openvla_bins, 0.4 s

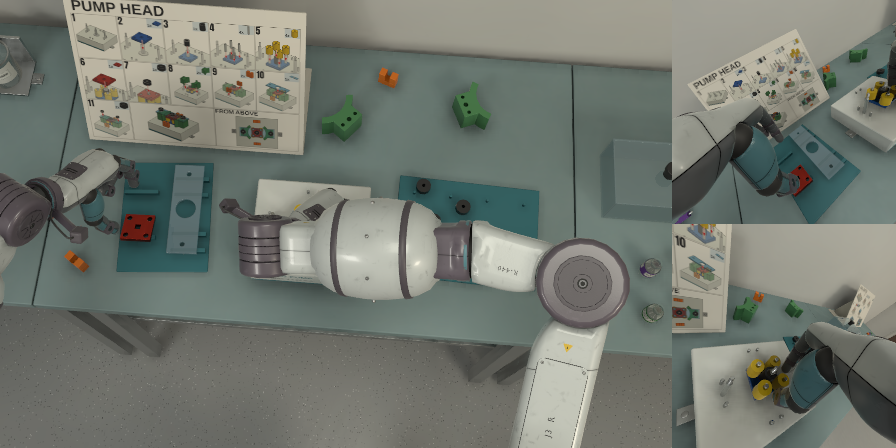R -26 12 1402, 1 30 95, 76 -62 19, 18, tips 21 30 153, 23 85 155, 9 54 87. L -365 -37 1356, 19 37 91, -32 90 -30, 43, tips 21 -15 153, 21 -101 154, 8 -55 93. Base. Camera 1437, 1 -32 -95

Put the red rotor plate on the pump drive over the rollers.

139 117 93 131 119 109 38 128 129 128 128 128 128 128 128 130 129 124 140 126 145 169 92 128 128 128 128 128 128 128 128 128 128 128 128
